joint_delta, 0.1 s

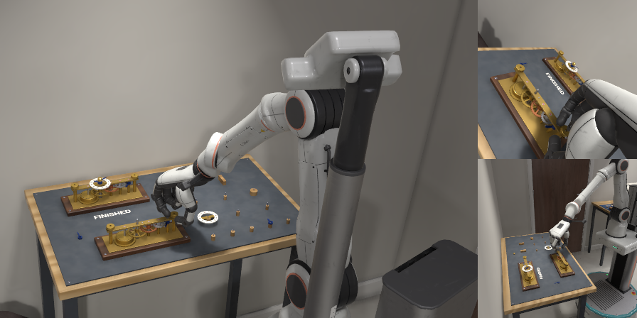R joints 10 9 125 45 18 -68, 598 -32 65, 0 0 -100, 99 16 0, 9, tips 26 45 155, 25 89 156, 9 61 105, -14 57 94, -30 56 85. Torso joints 537. Base. Camera -537 833 1067, 63 -60 -49, -66 -75 8

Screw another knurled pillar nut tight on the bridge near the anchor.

R528517478502525466501t499500500i499500500m500500500r500500500l500500500 B500500501
